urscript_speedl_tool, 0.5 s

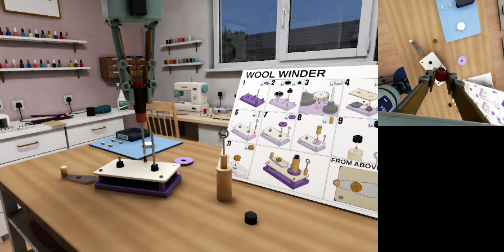R -124 51 599, 0 100 0, 89 0 46, 31. Base. Camera 270, -1 22 98, 100 4 0

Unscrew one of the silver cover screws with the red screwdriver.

speedl(in_tool([0.000, -0.005, 0.000, 0.00, 0.00, -1.53]), a=5)
rq_move(255)
set_base([0.000, 0.000, 0.000])
